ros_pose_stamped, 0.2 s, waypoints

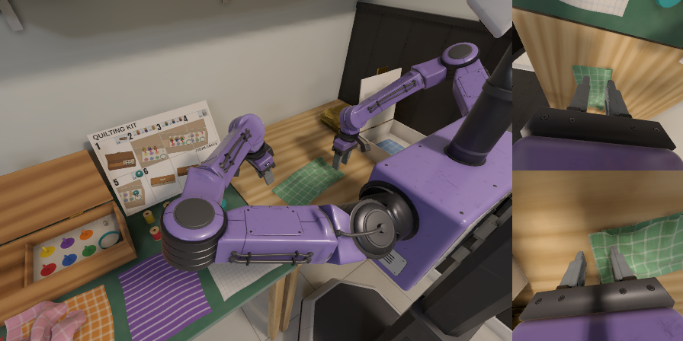R 420 -147 48, 0 3 -100, -11 99 3, 44. L 422 211 159, 2 -31 -95, 100 5 0, 30. Base. Camera -65 541 717, 64 -38 -67, -53 -85 -2
right_pose: {position: {x: 0.4199, y: -0.1470, z: 0.0484}, orientation: {x: 0.054, y: -0.998, z: -0.016, w: 0.001}}
right_gripper: {position: 0.0441}
left_pose: {position: {x: 0.4219, y: 0.2113, z: 0.1591}, orientation: {x: 0.683, y: 0.714, z: -0.106, w: 0.113}}
left_gripper: {position: 0.0298}
base: {forward: 0.0000, left: 0.0000, turn_left: 0.000}

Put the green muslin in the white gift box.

right_pose: {position: {x: 0.4205, y: -0.1470, z: 0.0499}, orientation: {x: 0.057, y: -0.998, z: -0.017, w: 0.001}}
left_pose: {position: {x: 0.4217, y: 0.2115, z: 0.1592}, orientation: {x: 0.683, y: 0.714, z: -0.106, w: 0.112}}
base: {forward: 0.0001, left: 0.0000, turn_left: 0.000}
